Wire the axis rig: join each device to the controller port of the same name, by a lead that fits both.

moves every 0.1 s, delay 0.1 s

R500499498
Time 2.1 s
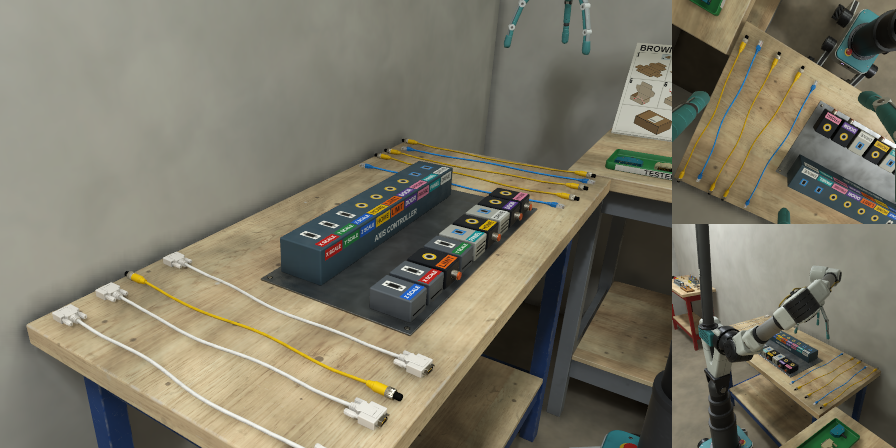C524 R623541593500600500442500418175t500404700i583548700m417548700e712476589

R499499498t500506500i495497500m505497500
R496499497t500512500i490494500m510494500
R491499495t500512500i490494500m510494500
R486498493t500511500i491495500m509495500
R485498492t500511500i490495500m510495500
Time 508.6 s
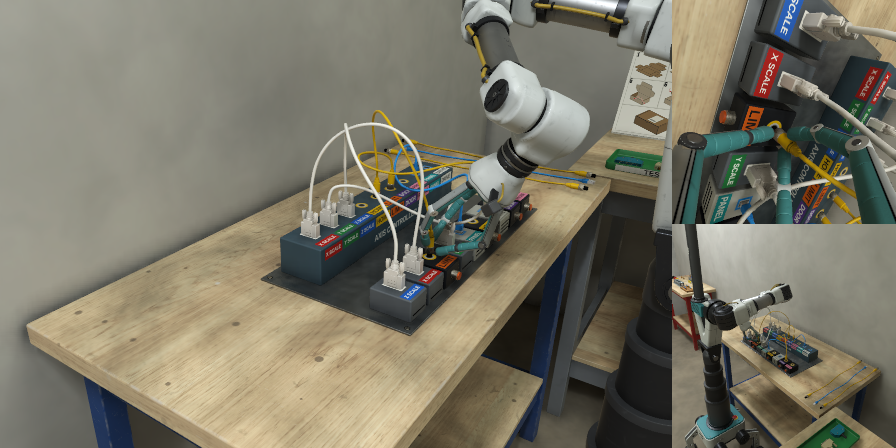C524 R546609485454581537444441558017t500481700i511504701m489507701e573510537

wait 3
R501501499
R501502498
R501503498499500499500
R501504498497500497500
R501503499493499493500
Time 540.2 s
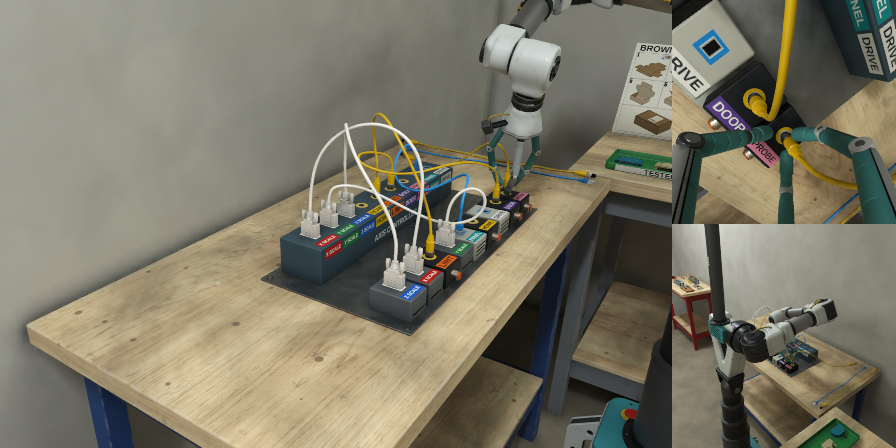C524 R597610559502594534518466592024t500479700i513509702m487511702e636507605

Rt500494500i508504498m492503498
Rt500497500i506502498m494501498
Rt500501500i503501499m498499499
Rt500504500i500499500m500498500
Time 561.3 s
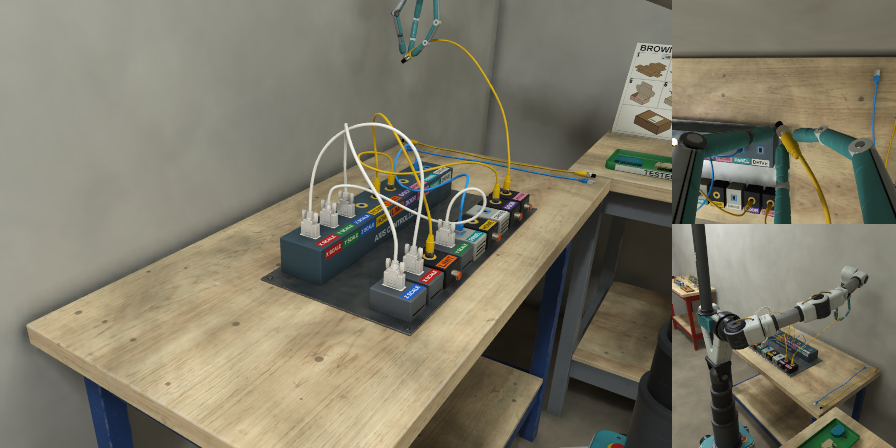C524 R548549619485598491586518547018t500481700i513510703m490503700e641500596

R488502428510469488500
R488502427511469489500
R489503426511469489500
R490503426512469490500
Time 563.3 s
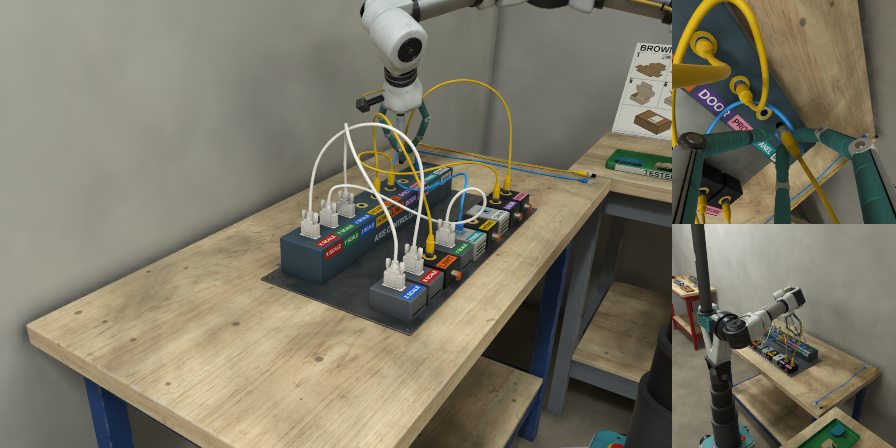C524 R540593559512584553513446583018t500481700i513510703m491503700e607506561

hold
R501504498501500501500
hold
hold
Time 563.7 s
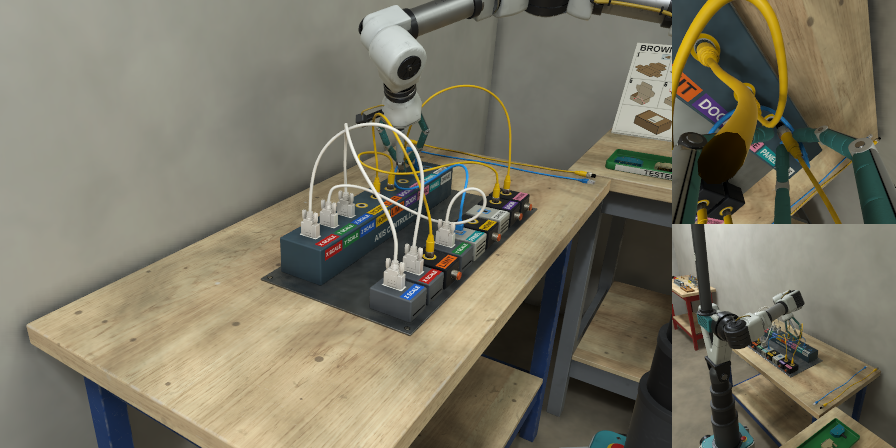C524 R540598559512583554513445582018t500481700i513510703m491503700e606509560

hold
hold
R502500498500500501500
R504502498499500502500
R506504497499500504500
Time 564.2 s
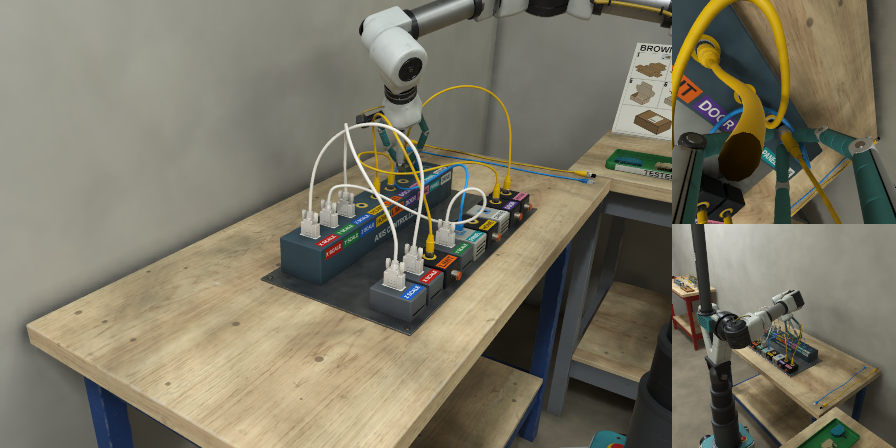C524 R540598559512583554513445582018t500481700i513510703m491503700e606509560

R507505497499500504500
R506505497e504498506
R503505498e503499503
R502503498500500501500
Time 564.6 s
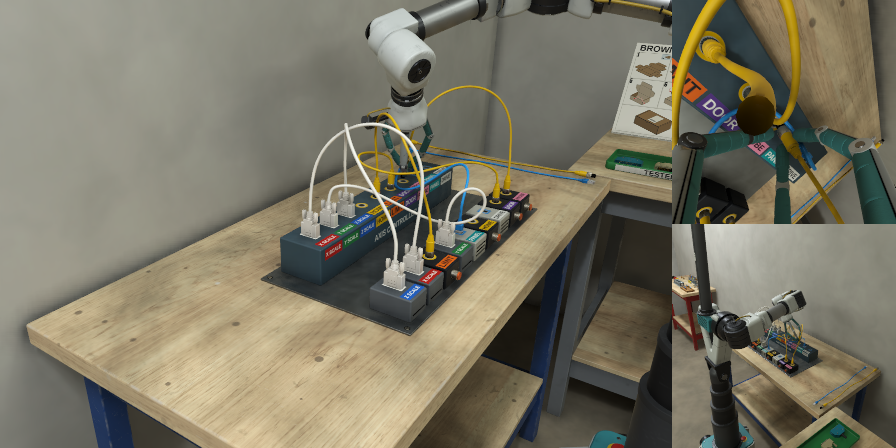C524 R541600558508584553515446583018t500481700i513510703m491503700e607509563

hold
hold
hold
R500499499500503500500
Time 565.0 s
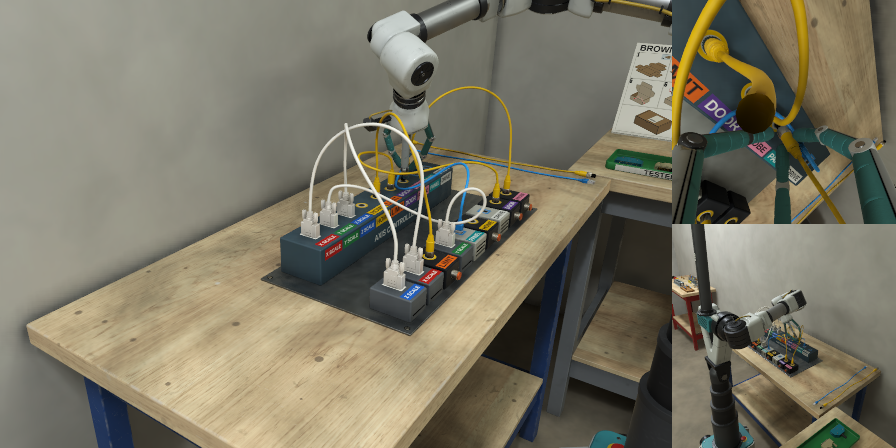C524 R542601558508584553516446583018t500481700i513510703m491503700e608508563

R499499499500506500500
R498499499500509500500
R498498498500511500500
R498498499500512500500
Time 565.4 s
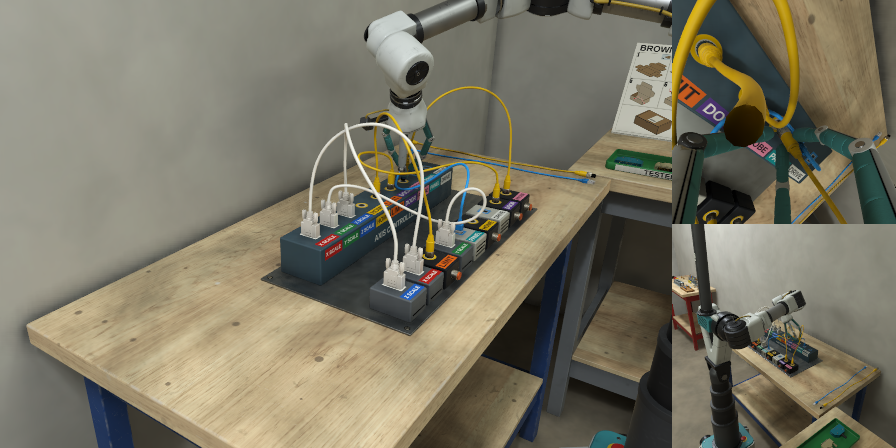C524 R541601558511584553521446582018t500481700i513510703m491503700e607509562

R498498498500510500500
R499499499500507500500
hold
hold
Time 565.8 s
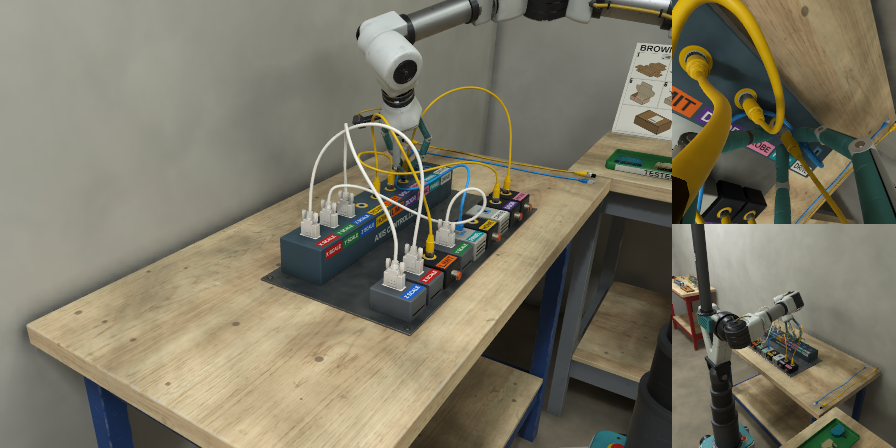C524 R541600558517584551529447579018t500481700i513510703m491503700e605511560

hold
hold
hold
hold
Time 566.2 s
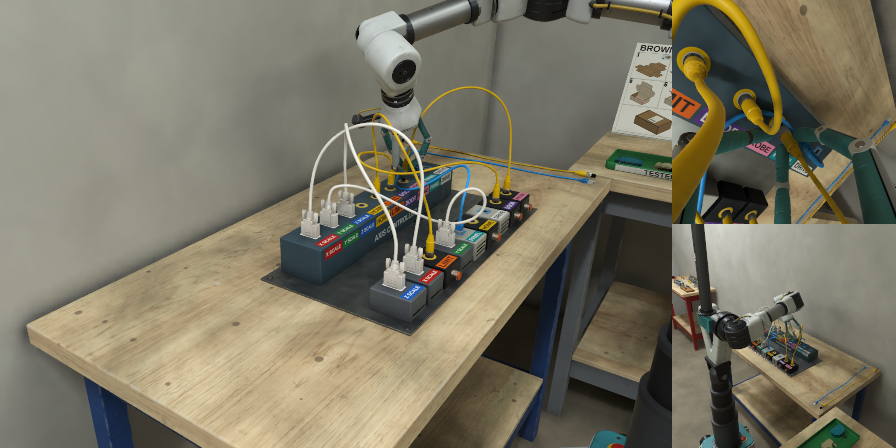C524 R541600558517584551530447579018t500481700i513510703m491503700e605511559

hold
R501499498502500500500
R500500497503500500500
hold
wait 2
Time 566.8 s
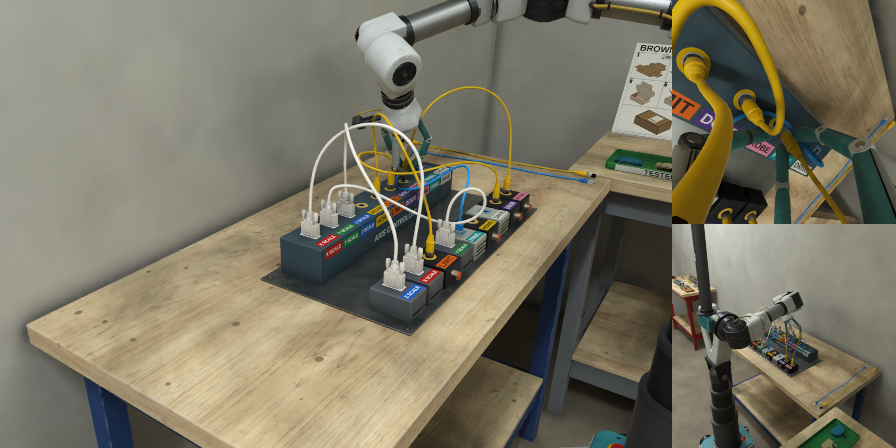C524 R541601558517583553530445578018t500481700i513510703m491503700e605511558

hold
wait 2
R501499498500500499500
R501500498501500499500
R501501498
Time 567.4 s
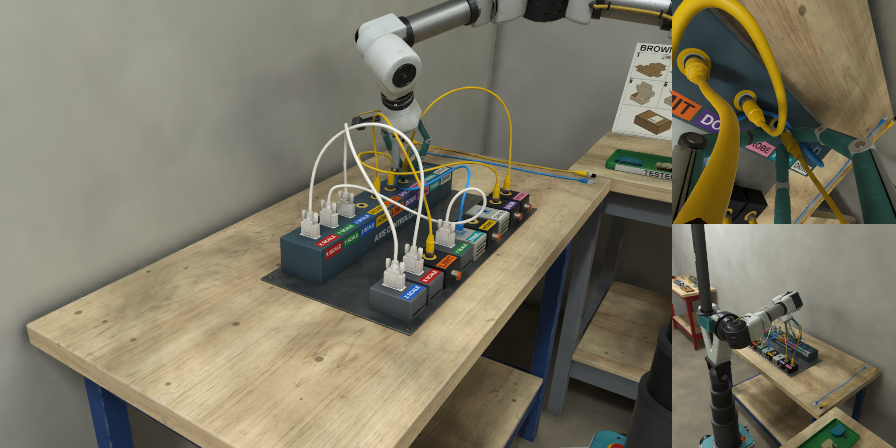C524 R541601558517583553530445578018t500481700i513510703m491503700e604511558

R501503499501501499500
R501503499
R501504499
hold
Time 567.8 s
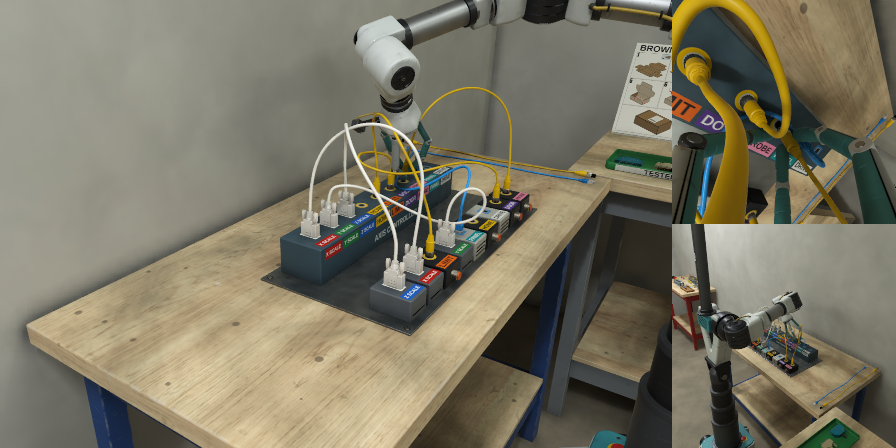C524 R541601558518583553530444577018t500481700i513510703m491503700e604512557

hold
hold
hold
R499501499
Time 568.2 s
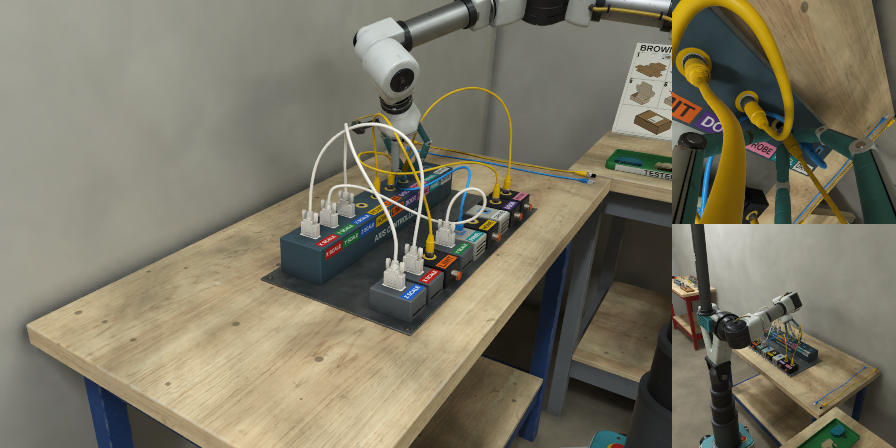C524 R541602558518582554530443577018t500481700i513511703m491504700e604513557

R499502499
R498503499499499500500
R497504499497499501500
R498502500493500503500
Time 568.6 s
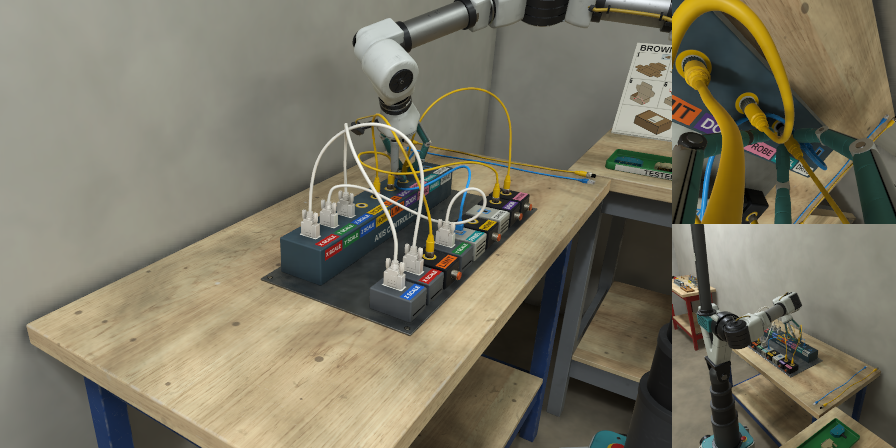C524 R541602558518583553529444577018t500481700i513512703m491504700e603513557

R499501500488500505500
R500499502484500506500
R501499502483499506500
R501500502486500505500
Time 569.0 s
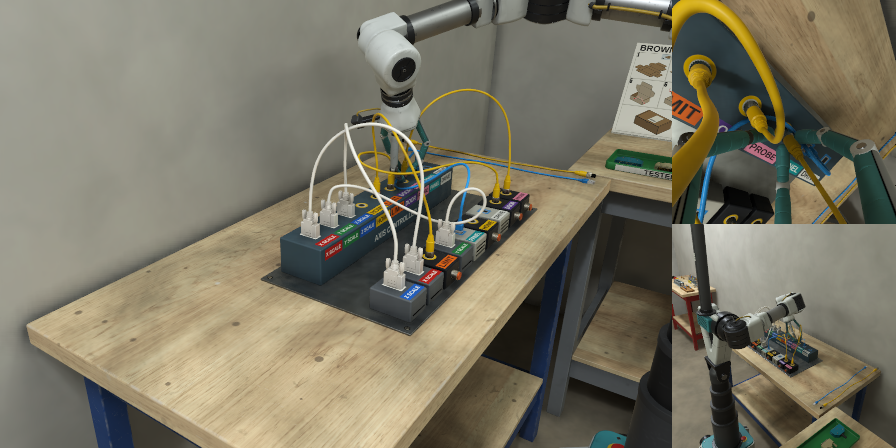C524 R540603558514589543532454583018t500481700i512513703m491504700e606513562

R501501501490500504500
R501502500494500502500
hold
hold
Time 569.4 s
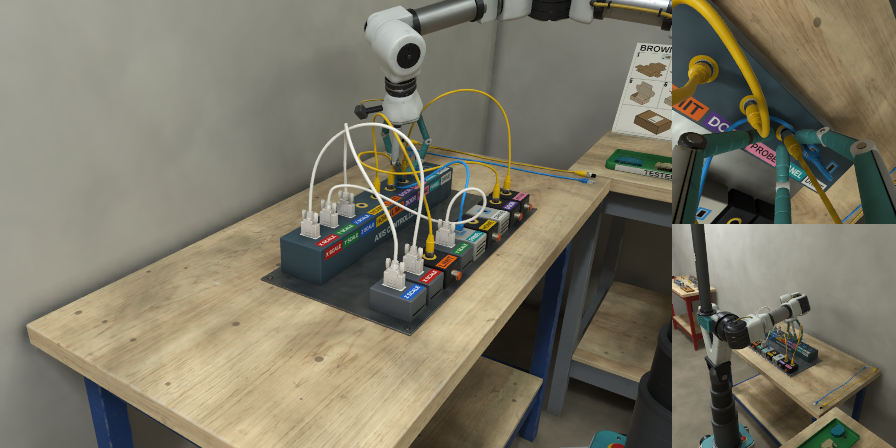C524 R540603558511593534533464587018t500481700i513513703m492503700e611513570

hold
hold
R500502499
R500502500
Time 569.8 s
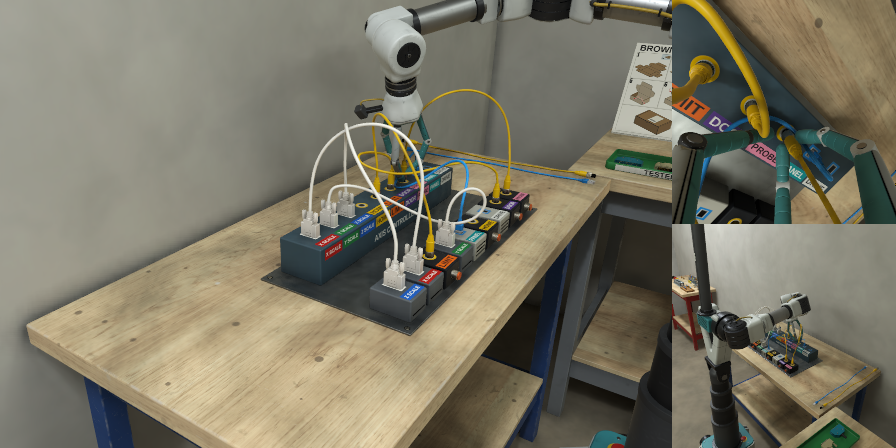C524 R540603558510594533533465588018t500481700i513513703m492503700e611513570

hold
hold
R501503500
R501504501
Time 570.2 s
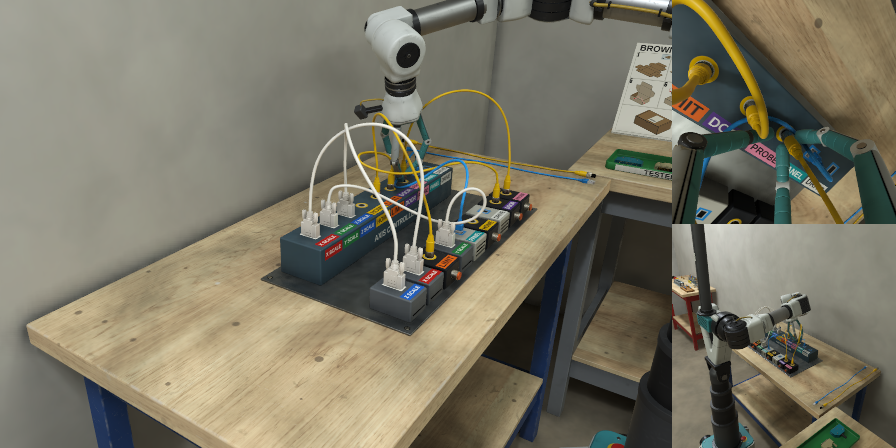C524 R540603558510594533533465588018t500481700i513513703m492503700e611513570

hold
hold
R501502500
hold
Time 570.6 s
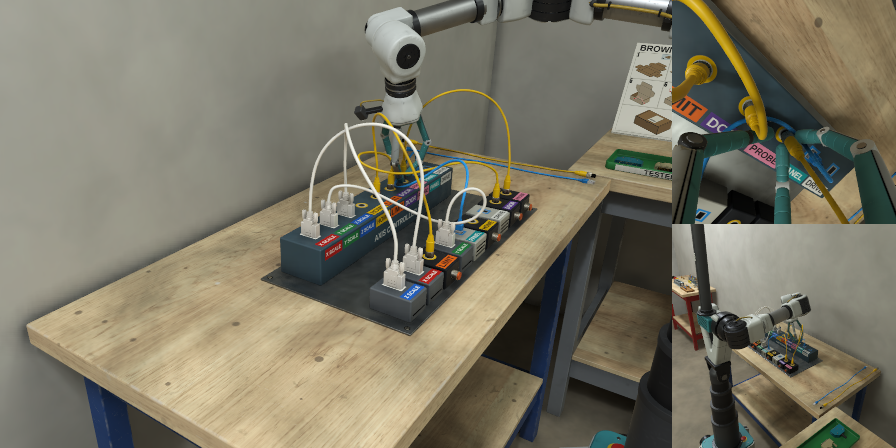C524 R540604558510594533533465588018t500481700i513513703m492503700e611513570

hold
hold
Ri504496496m490508500
Rt500496500i508497496m485512500
Ri509497496m483513500
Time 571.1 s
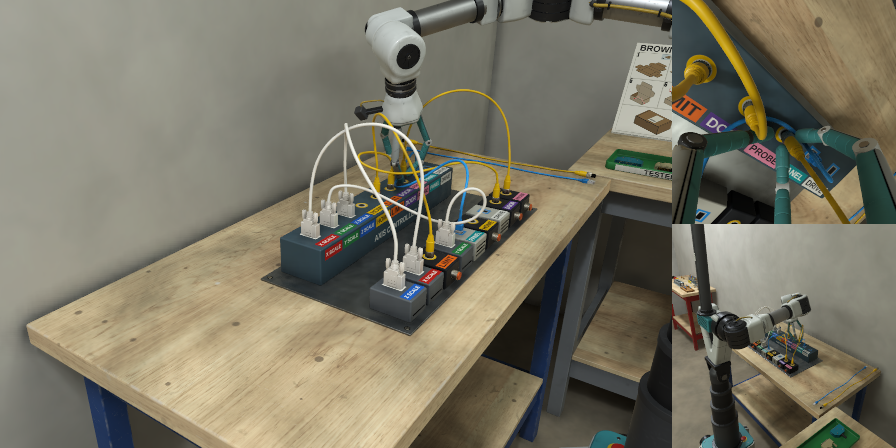C524 R540604558511594533533465588022t500481700i515511700m488506699e611513571

Ri507500498m494504500
Rm501498500
Ri502501500m504497500
Ri498501502
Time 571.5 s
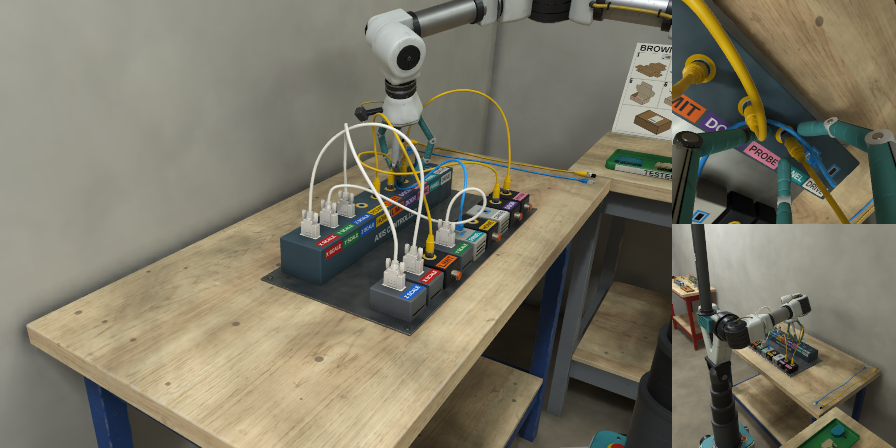C524 R540604558511594533533466588037t500477700i523510697m478514699e611513571

Ri497501502
hold
hold
Ri499500500
hold
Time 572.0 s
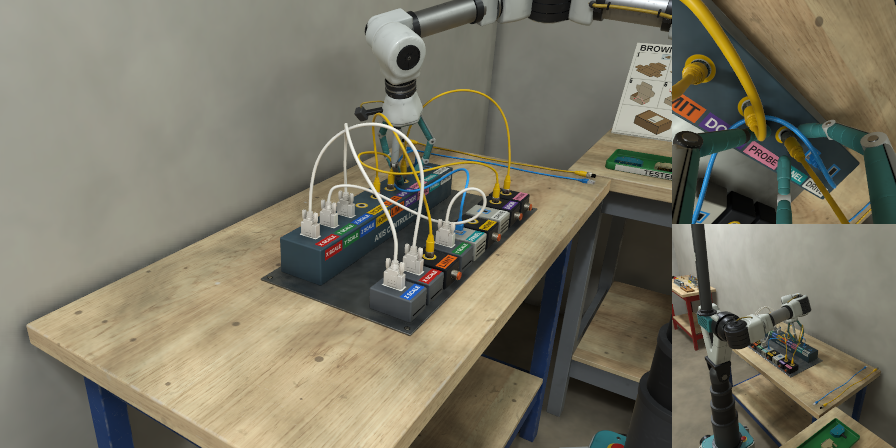C524 R540604559510594533533466588033t500477700i520511699m480512699e611513571

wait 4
R501498500498500501500
R501495501495500502500
R501491504491500503500
R502487506486500504500
R502485508483500505500
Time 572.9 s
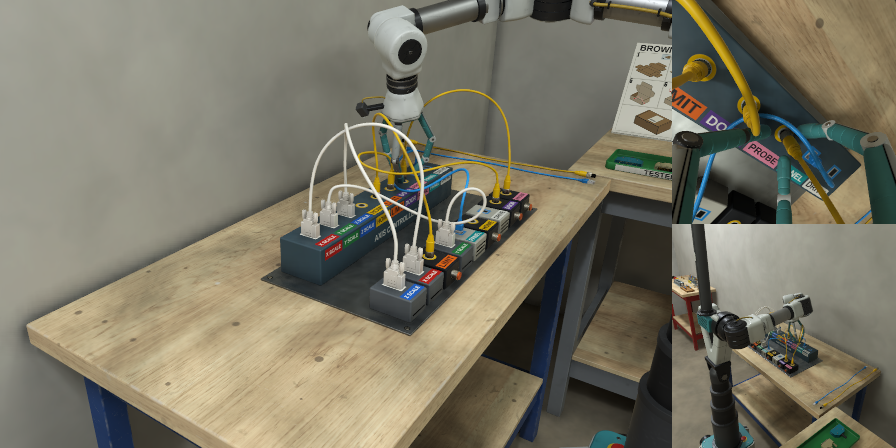C524 R540603559509596527533471590033t500477700i520511699m480512699e613513573

R503484509481500506500
R502485508482500506500
R502486507484500505500
R501490505489500504500
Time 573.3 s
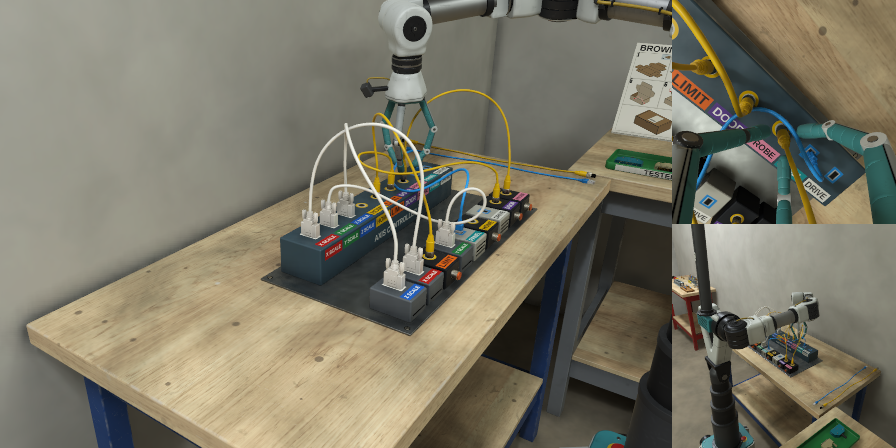C524 R540599561503600508535491593033t500477700i520511699m480512699e621514583

R501493502493500502500
hold
hold
hold
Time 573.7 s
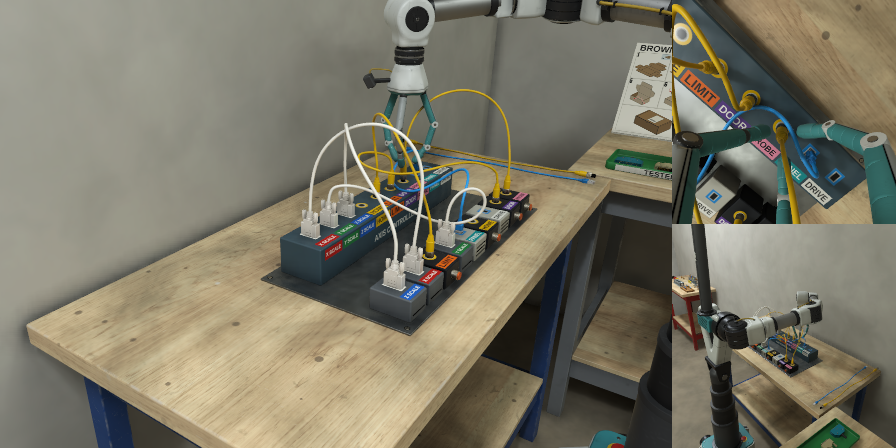C524 R541597561500600500535500594033t500477700i520511699m480512699e625516588

hold
R500500497t500506500i495498500m504497500
R499501496t500512500i491495500m509495500
Rt500512500i490494500m510494500
Rt500506500i496497500m504498500
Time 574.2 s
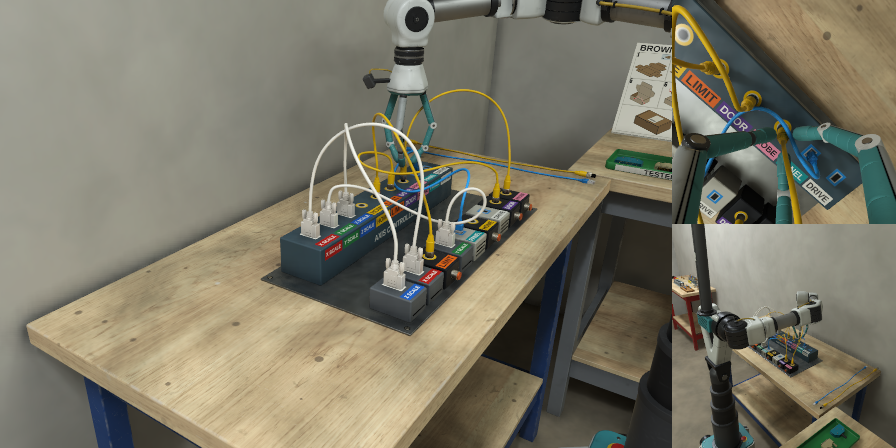C524 R540597561500600500535500594018t500486700i514508699m486508699e625516588

R500500498t500503500i496497500m504498500
Rt500506498i493496498m506497498
Rt500512495i485491494m514492494
Rt500501500i497498500m501499501
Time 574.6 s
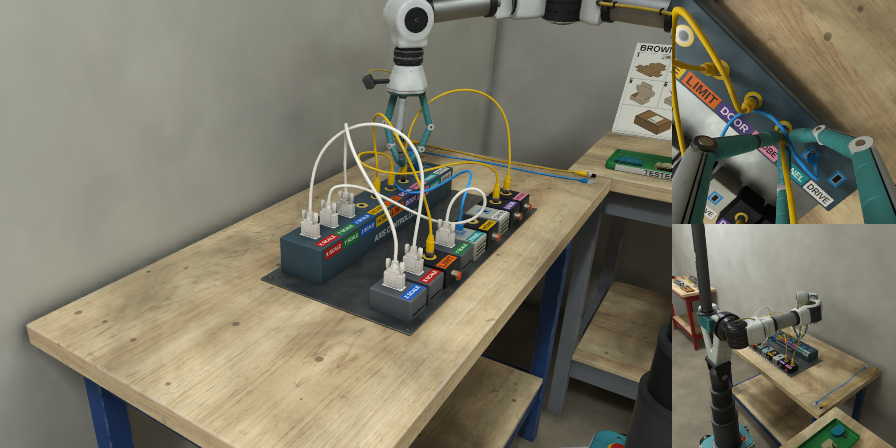C524 R540598561500600500535500594008t500491699i511507700m492505699e625516587

Ri498498499m500499500
Rt500505498i492495497m506496498
Rt500511496i486492495m513492495
Ri487492495m511493495
Rt500509497
Ri488493495m510494496
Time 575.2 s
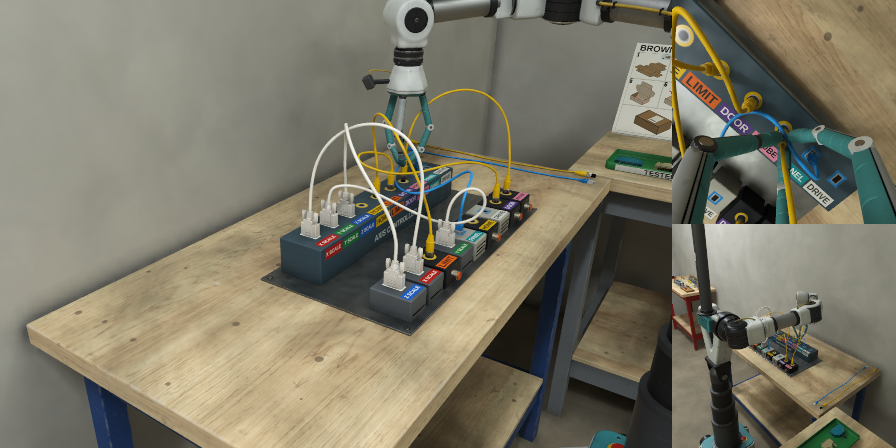C524 R540598561500600500535500594007t500491699i510506700m492505699e625516587

Ri489493496
hold
hold
R500500498
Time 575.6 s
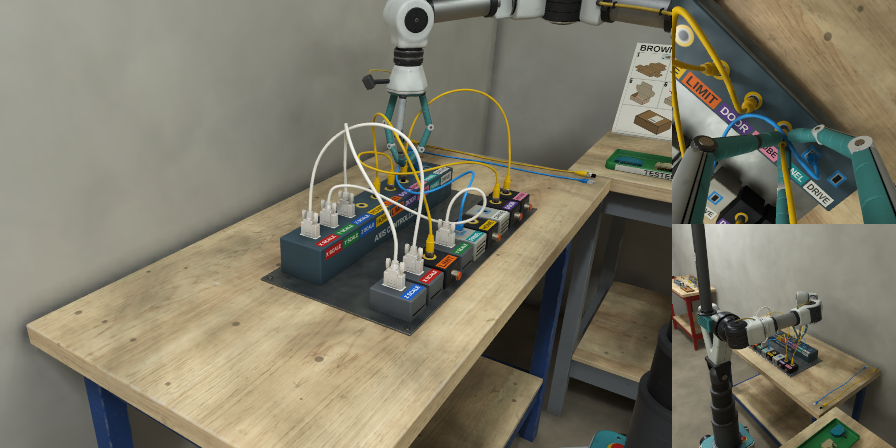C524 R540598561500600500535500594007t500491699i510505699m492505699e625516587

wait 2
R500501497
R501502497
R501504497
R501507497
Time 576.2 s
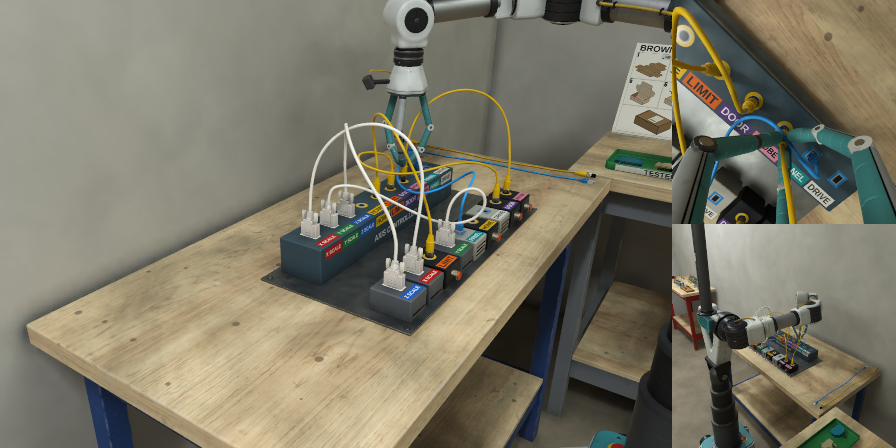C524 R540598560500600500535500594007t500492699i511505699m492506699e625516587

R500510497
R500513498
R500516498t500509497i487493495m511493496
R500518499t500511496i485492494m513491495
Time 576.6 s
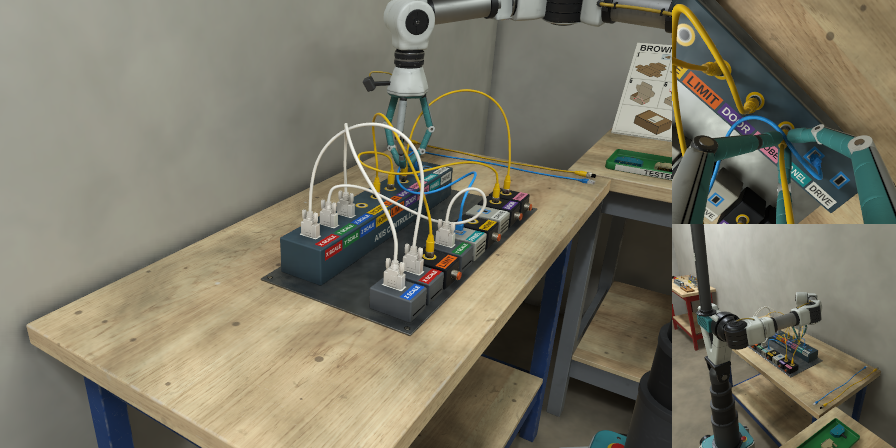C524 R540599560500600500535500594007t500492699i510505699m492506698e624517587

R500519499t500513495i482490493m516490494
R500518499t500515494i478489491m518488493
Rt500518493i474486489m522485491
R500517498t500520492i471485487m524484490
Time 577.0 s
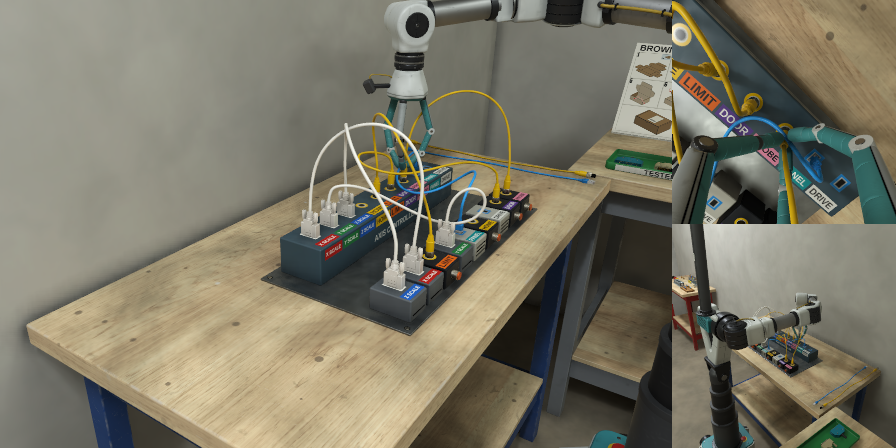C524 R540600560500600500535500594006t500493698i511505699m493507696e624517587

Rt500522491i468484485m527482488
hold
Ri467484485
Rt500522491
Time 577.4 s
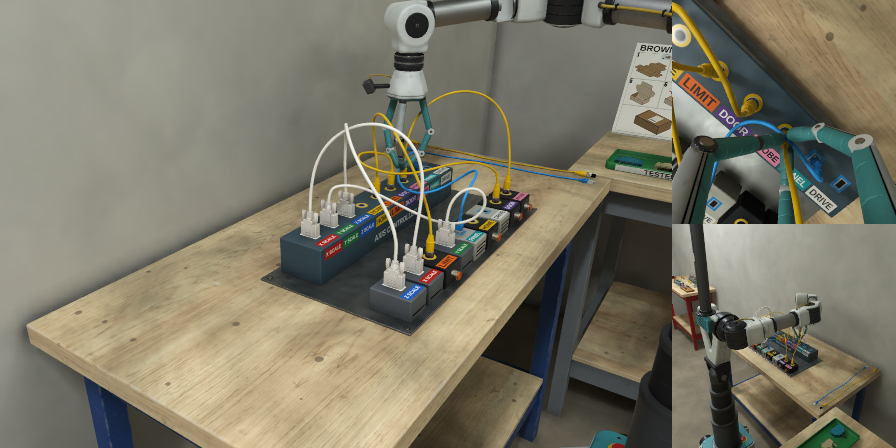C524 R540600560500600500535500594005t500494698i511504699m494507696e624518587

hold
hold
R501512498t500520491i469485485m525481488
R500508498t500509496i480492492m514487495
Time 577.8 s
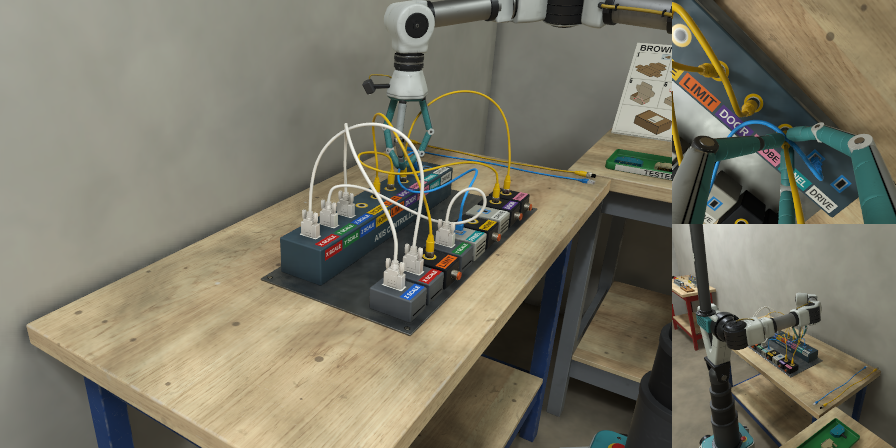C524 R540600560500600500535500594005t500495697i512503699m494508696e624518587

R500505498t500493500i497502498m497497501
R500503498t500484502i507508501m487503503
R500502497t500482503i508510501m485504504
R500501497t500489502i509509502m484505505
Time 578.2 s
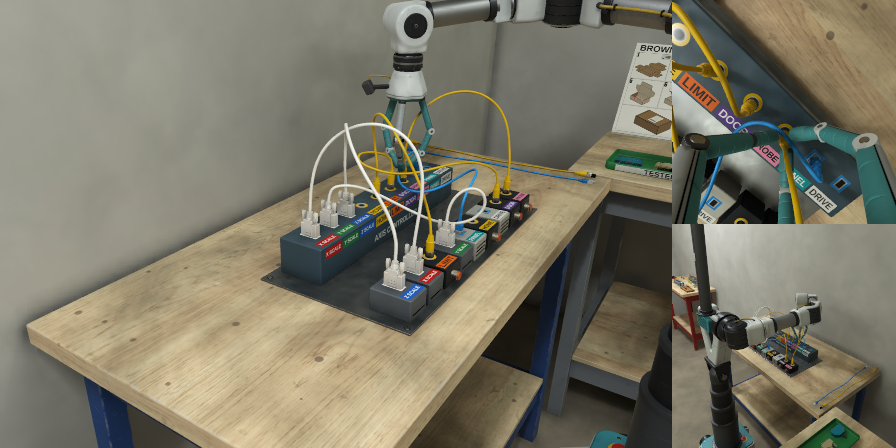C524 R540600560500600500535500594018t500483699i515508699m490508696e624518587

R500497498t500498501i503502501m494502502
R501493499t500501500m501500500
R502491499
R502490499
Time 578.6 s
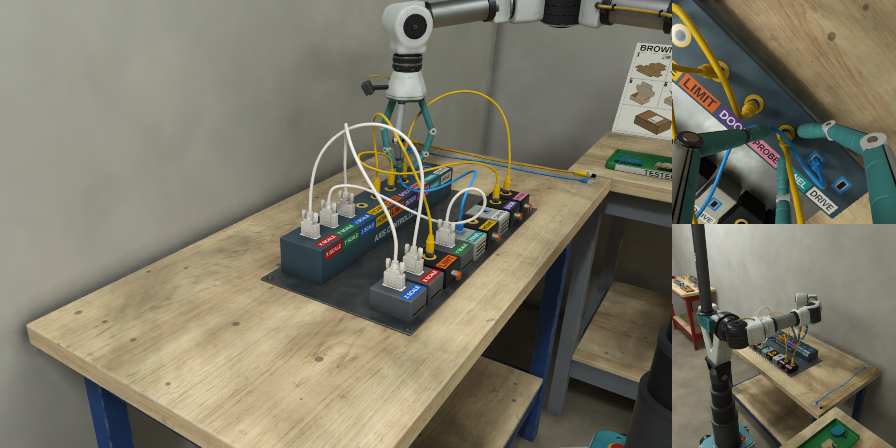C524 R540600560500600500535500594034t500477700i520512700m479511700e624518587

hold
hold
R501497498
hold
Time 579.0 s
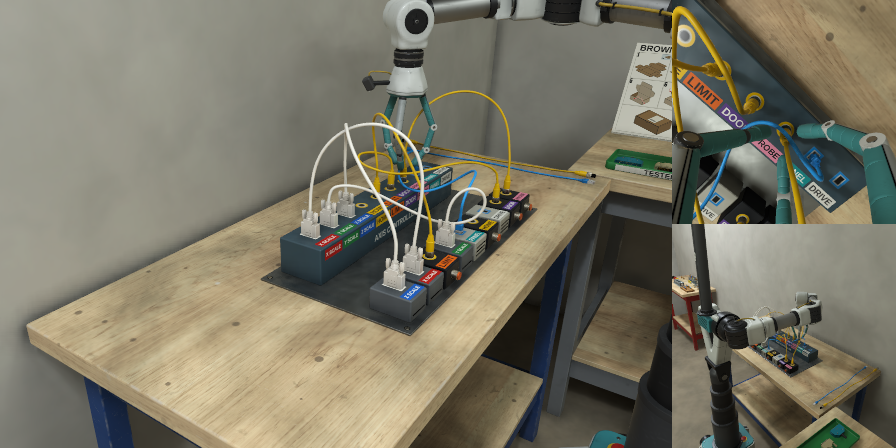C524 R540598560500600500535500594033t500477700i520512700m480511700e625516587

hold
hold
Rt500498500i502501500m498501500
R500499498t500492500i506504500m493504500
R500497498t500487500i511506500m489507500
